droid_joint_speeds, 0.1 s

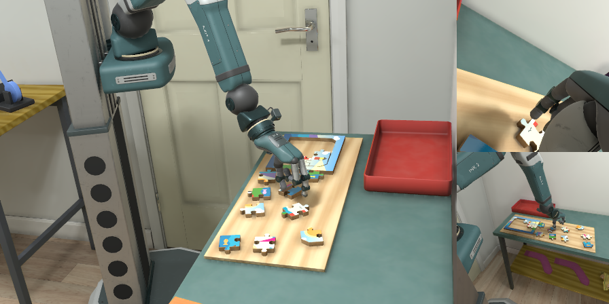R joints 54 54 103 -22 2, 432 -486 51, 10 -10 -99, 56 -82 14, 38, tips 15 10 124, 15 83 125, 7 43 74. Torso joints 701. Camera 304 -1659 699, -1 91 -42, 99 -4 -10

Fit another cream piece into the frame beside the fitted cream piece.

[0.12, 0.15, -0.50, 0.68, 0.21, 0.61, 0.000, 0.000, 0.000, 0.000, 0.000, 0.000, 0.000, 0.000, 0.000, 0.001]
